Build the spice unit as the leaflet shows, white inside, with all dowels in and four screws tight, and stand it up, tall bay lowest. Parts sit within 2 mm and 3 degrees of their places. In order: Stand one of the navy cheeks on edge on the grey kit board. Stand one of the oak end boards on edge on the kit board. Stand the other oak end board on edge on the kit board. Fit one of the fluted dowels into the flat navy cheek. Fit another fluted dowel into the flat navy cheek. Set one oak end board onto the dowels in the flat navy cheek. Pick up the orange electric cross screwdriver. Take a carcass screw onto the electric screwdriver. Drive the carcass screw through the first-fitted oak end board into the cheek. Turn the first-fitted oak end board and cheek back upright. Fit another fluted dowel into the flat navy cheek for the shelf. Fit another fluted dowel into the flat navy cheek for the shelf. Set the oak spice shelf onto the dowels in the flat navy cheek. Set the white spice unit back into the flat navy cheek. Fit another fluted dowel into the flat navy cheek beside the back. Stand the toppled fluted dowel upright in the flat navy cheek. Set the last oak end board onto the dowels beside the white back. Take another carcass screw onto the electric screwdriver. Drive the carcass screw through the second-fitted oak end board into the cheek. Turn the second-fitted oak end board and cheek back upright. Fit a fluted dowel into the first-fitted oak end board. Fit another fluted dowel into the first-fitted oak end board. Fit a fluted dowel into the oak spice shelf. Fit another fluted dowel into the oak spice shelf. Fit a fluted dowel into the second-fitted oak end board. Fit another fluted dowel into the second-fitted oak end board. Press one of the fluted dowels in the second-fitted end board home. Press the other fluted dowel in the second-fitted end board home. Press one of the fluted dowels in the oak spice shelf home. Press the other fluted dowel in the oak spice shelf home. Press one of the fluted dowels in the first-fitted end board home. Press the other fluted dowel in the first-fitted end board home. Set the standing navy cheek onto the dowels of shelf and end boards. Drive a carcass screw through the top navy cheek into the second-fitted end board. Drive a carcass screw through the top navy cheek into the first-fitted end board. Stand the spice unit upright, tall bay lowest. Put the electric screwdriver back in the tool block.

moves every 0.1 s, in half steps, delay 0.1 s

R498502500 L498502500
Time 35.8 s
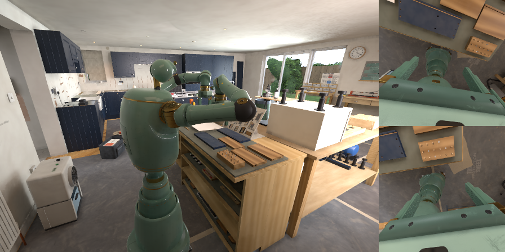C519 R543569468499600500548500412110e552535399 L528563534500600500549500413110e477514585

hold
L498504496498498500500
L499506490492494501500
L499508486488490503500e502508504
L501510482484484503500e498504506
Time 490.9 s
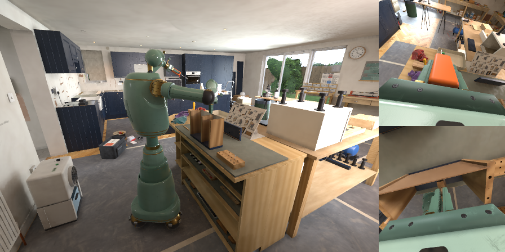C519 R544579561500600500541500409006e528536492 L469499726578548539544502410042e375525698

hold
hold
R500502500
R500502500
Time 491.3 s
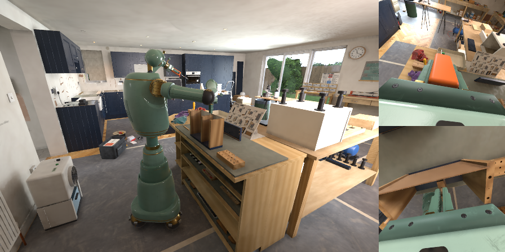C519 R544578561500600500541500409006e528536492 L469499726578548539544502410042e375525698

R500506498
R500510498
R500510500
R500512500
R498512498
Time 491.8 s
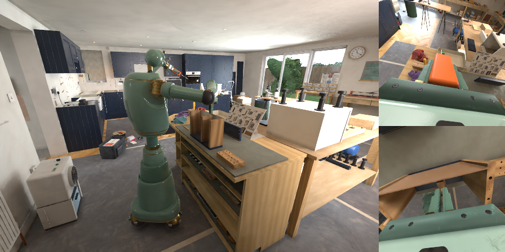C519 R544579561500600500541499409006e528536492 L469499726578548539544502410042e375525698

R498512498
hold
hold
R500502498
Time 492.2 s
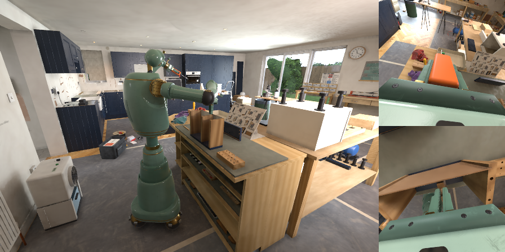C519 R544580561500600500541500409006e528537492 L469499726578548539544502410042e375525698

hold
L498500498
hold
R498502498
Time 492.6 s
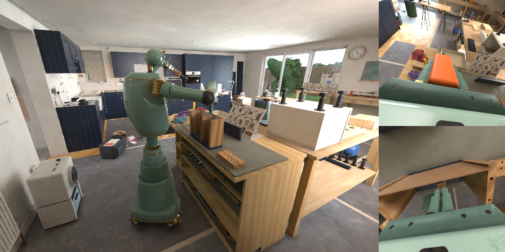C519 R544580561500600500541500409006e528537492 L469499726578548539544502410042e375524698

hold
hold
R498506498
R498510498
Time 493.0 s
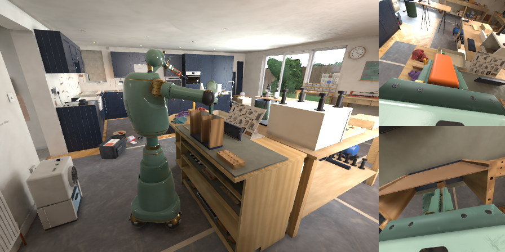C519 R544580561500600500541500409006e528536492 L469499726578548539544502410042e375524698

R498516498
R498520498
R500522498
R500520498
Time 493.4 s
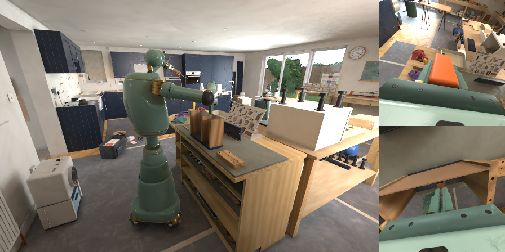C519 R544581561501600500541500409006e528537492 L469499726578548539544502410042e375525698

R496518498
R496514498500500500514
R496512498500500502513
hold
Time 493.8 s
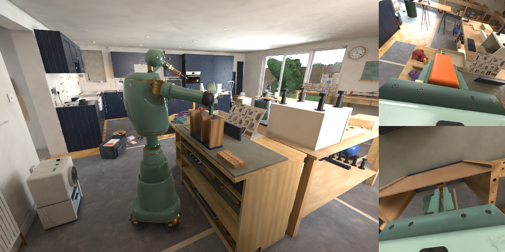C519 R544583561501600500541500409020e527538491 L469500726578548539544502410042e375525698

hold
R498500500
R498490500
R500476498
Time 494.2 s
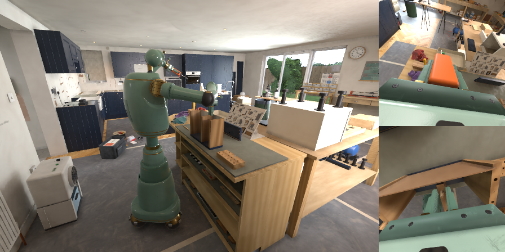C519 R544582561500600500541500409019e527538491 L469499726578548539544502410042e375524698

R500458494
R503450484
R513464453
R524484419
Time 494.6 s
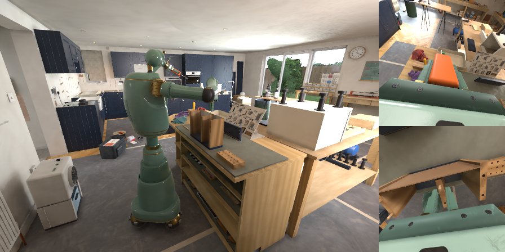C519 R545573558500600500541500409019e528532490 L469499726578548539544502410042e375524698

R532498394
R534504382e456506417
R533506380
R533508380
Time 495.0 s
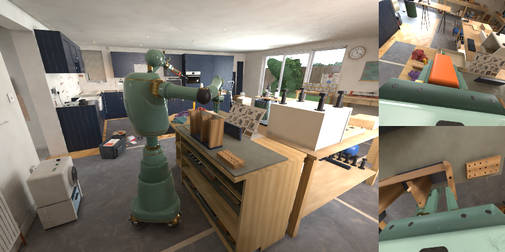C519 R552572535500600501541500409019e520531474 L469499726578548539544502410042e375525698

R533514380
R532524384
R532548392
R531572402
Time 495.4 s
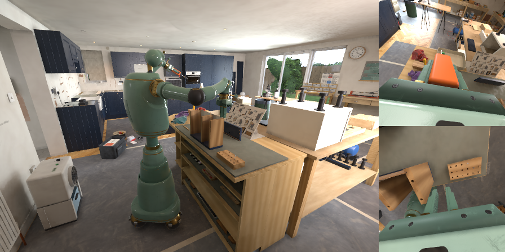C519 R559575509500600500541500409019e509531460 L469499726578548539544502410042e375524698

R526584410
R524590412500502498500
R518592417
R509594424
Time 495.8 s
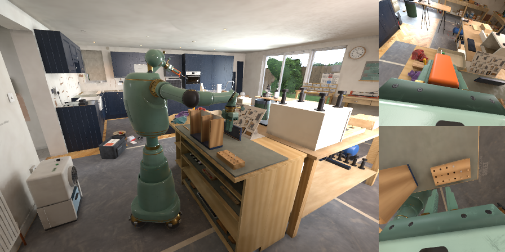C519 R564593489500600500541500409019e502532454 L469499726578548539544502410042e375524698

R503594430
R499594434
R498592440
R497586452
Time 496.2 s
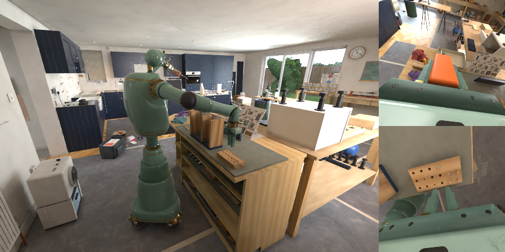C519 R565610475500600500541500409019e500534452 L469499726578548539544502410042e375524698

R498568472
R501546490500500500500
R500524500
hold
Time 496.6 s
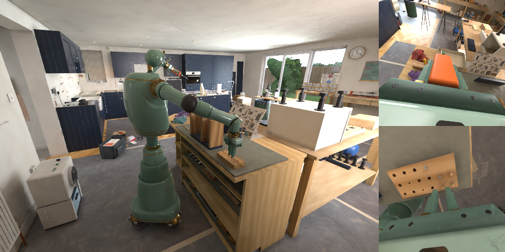C519 R565624468500600500541500409019e501539454 L469499726578548539544502410042e375524698

hold
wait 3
R500504502
hold
R500504502
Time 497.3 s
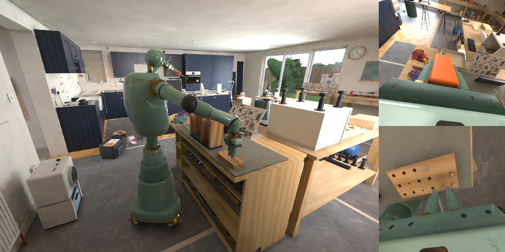C519 R565625468500600500541500409019e501539454 L469499726578548539544502410042e375524698

hold
hold
hold
R500512498
R500522496
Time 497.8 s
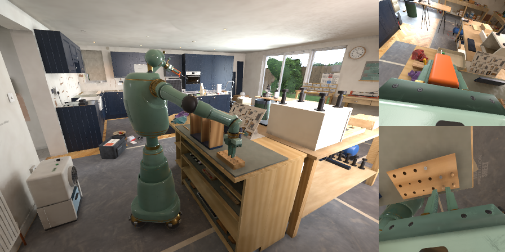C519 R565625468500600500541500409019e501539454 L469499726578548539544502410042e375524698

R500532494
R500536494
R500530498
R500522498
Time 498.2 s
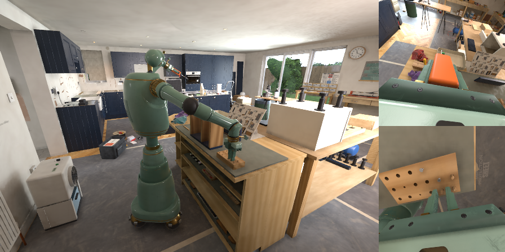C519 R565631468500600500541500409019e502542456 L469499726578548539544502410042e375524698

hold
R500506500500498500481
hold
hold
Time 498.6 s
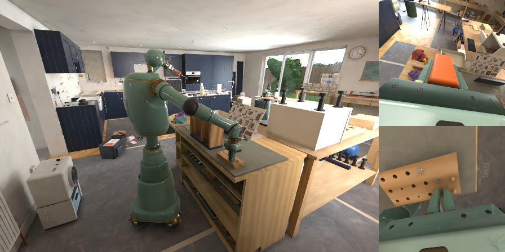C519 R565633467500600500542500409006e503544457 L469499726578548539544502410042e375524698

hold
R500502498
R500496498
R498484500
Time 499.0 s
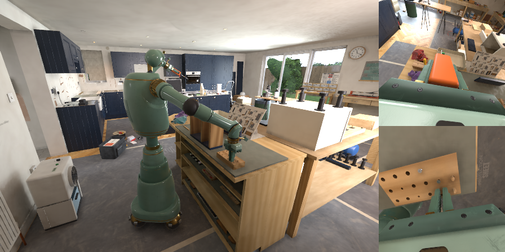C519 R565632467500600500542500409006e503544457 L469499726578548539544502410042e375524698

R498462504
R499440512
R500420530
R501408546
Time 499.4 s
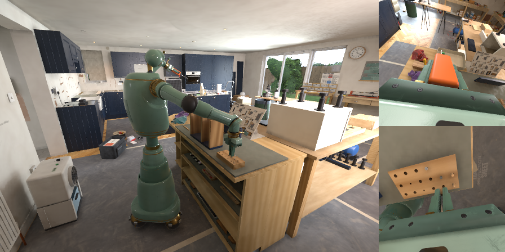C519 R565622469501600500542499409006e501539454 L469499726578548539544502410042e375524698

R500400560
R497398570
R490398578
R482404579
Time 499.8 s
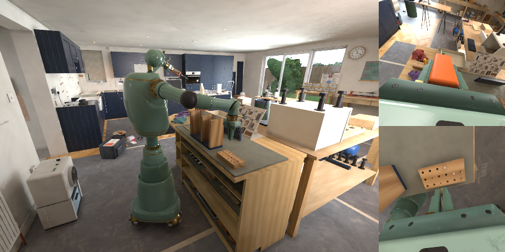C519 R565599483501600500541499409006e500533452 L469499726578548539544502410042e375524698

R470408580
R460412585
R452428589
R447444594500500502500e528494524
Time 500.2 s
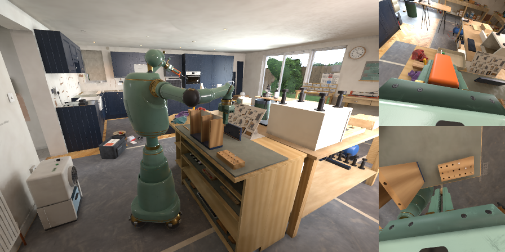C519 R558579502501600500541500409006e503531454 L469499726578548539544502410042e375524698

R441466600e536496533
R434482610
R432494613
R432498613500500500500
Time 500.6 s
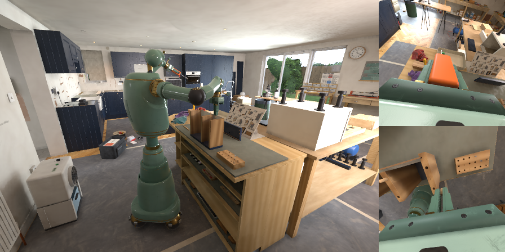C519 R545572524501600500541499409006e510530460 L469499726578548539544502410042e375524698

R436502608
R443506600
R456512581
R470516562
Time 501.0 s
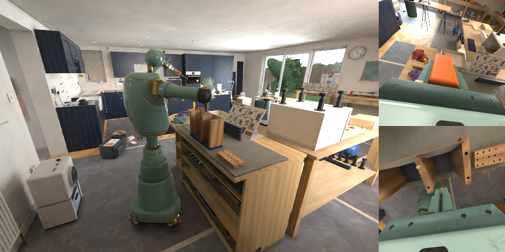C519 R533572547501600499541499409006e521531475 L469499726578548539544502410042e375524698

R481516537
R491516517
hold
R498506500
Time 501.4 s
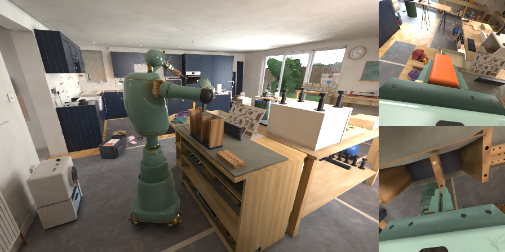C519 R529574554501600500541499409006e525532483 L469499726578548539544502410042e375524698

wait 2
R500504500
R500506500
R500510500
R502512500
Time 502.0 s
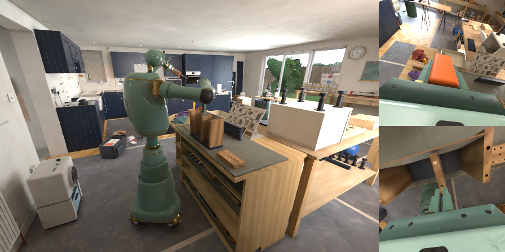C519 R529575554500600500541500409006e525533483 L469499726578548539544502410042e375524698

R502514500
R500514500
R498514498
R498514498
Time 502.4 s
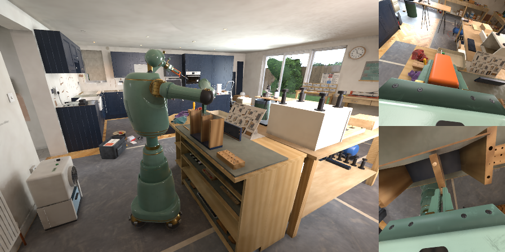C519 R530577554500600500541500409006e525534483 L469499726578548539544502410042e375524698

R500514500
R500514500
R500512498
R500512500e498514500
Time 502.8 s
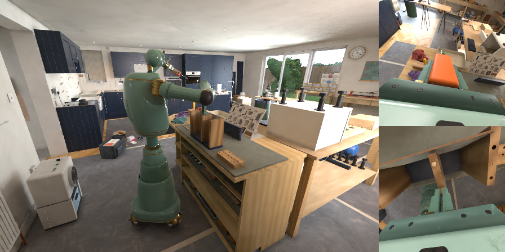C519 R530579554500600500541500409006e525535483 L469499726578548539544502410042e375524698

R500514500
R500514500
R502502500
hold
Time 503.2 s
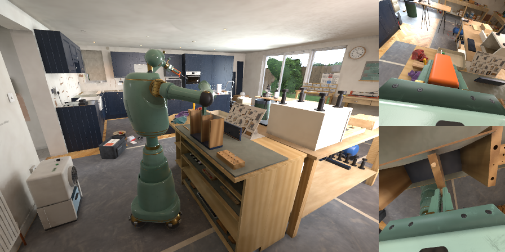C519 R530580554500600500541500409006e524537483 L469499726578548539544502410042e375524698

hold
hold
R500500500
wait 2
R500504500
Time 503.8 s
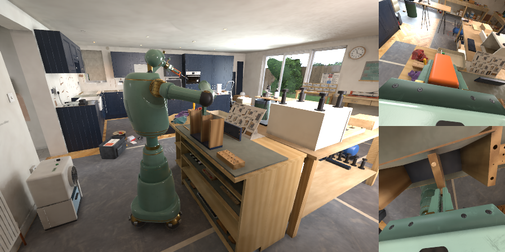C519 R530580554500600500541500409006e525537483 L469499726578548539544502410042e375524698

R500508500
R500512500
R500516500
R498518500
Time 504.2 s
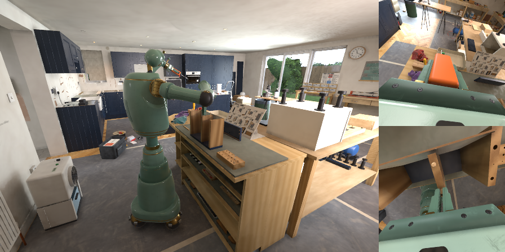C519 R530580554501600500541500409006e524537483 L469499726578548539544502410042e375524698

R498518500
hold
R500514500500500500514
R500510500500500500513
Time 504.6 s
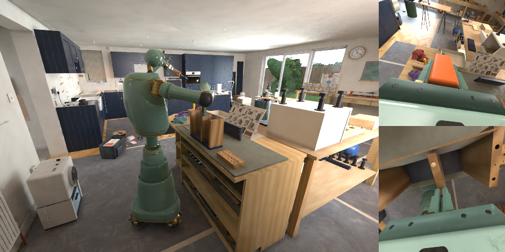C519 R530582554501600500541500409006e524538483 L469499726578548539544502410042e375525698

hold
hold
R498502498 L498500498
R498490498
